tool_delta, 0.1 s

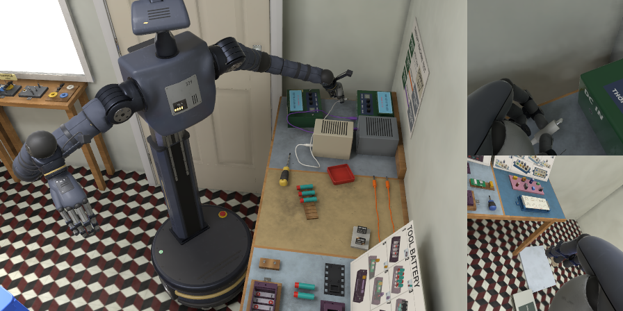R -464 885 737, 0 100 0, 59 0 -81, 96, tips 15 -12 123, 21 106 124, 4 106 125, -13 107 122, -28 104 102. L 444 1282 1711, 38 90 -21, -20 -14 -97, 0, tips 17 -35 106, 19 -55 108, 7 -45 62, -10 -43 56, -22 -42 50. Base. Camera 1311, -5 68 73, 100 7 0

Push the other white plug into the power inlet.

R500500500 L506499503501490504500t501485492i504515489m500500501r500501501l500500500 B500500500
